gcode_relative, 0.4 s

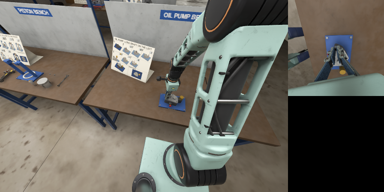R 427 75 85, 0 0 -100, 97 24 0, 8. Base. Camera -9 151 671, 56 13 -82, 22 -98 0

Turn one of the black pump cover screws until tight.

G91 G1 X-0.3 Y-0.8 Z-0.1 A0.1 B0.2 C-13.1 S0.0
